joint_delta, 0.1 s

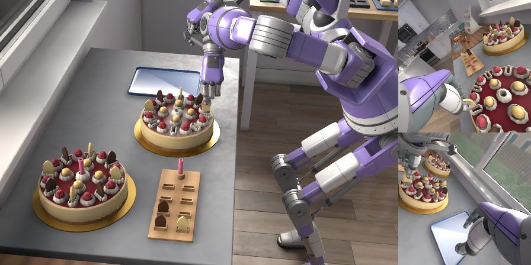R joints 138 65 -84 128 -101 74 -134, 477 -173 972, 0 0 -100, 94 34 0, 25, tips 15 19 125, 15 75 126, 6 43 74, -10 40 66. L joints 154 21 -116 105 100 -105 158, 485 126 927, 0 0 -100, -9 -100 0, 0, tips 16 -38 125, 17 -54 126, 6 -44 67, -10 -41 60. Torso joints 303. Base. Camera 678 1414 1756, -11 -80 -59, -99 10 4

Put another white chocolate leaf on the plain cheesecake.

R500500500500500500500499t500500500i500500500m500500499r500500500 L498502500508487506488500t501495499i501505498m500500501r500500500
